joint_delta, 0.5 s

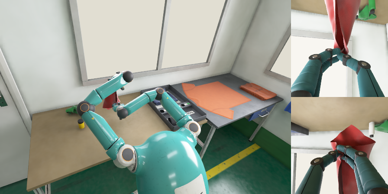R joints 148 23 -89 96 52 -103 18, 571 101 984, 90 -17 -40, 15 99 -7, 0, tips 0 -4 145, 12 2 146, -12 4 147. L joints 152 60 -69 99 -115 99 162, 609 118 1194, 86 12 -49, -14 99 0, 0, tips 0 3 141, 12 -6 144, -12 -7 145. Torso joints 301. Base. Camera -365 427 1727, 71 -44 -55, -48 -87 8

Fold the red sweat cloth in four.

R510574479592536533383500t500524485i500482490m500479488 L489510514518540509503500t500487492i500513494m500514494 B500500500
